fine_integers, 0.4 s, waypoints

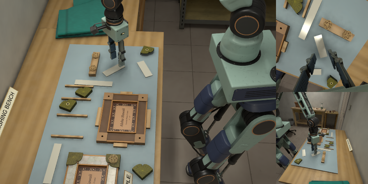R 446 -181 69, 0 0 -100, 53 -85 0, 45. Base. Camera 457 893 1037, -6 -67 -74, -100 10 -1
44647,-18077,6944,30179,8675,-11,4543,0,0,0

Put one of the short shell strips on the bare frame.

44715,-18180,3370,30182,8664,-1,4542,-8,-7,0
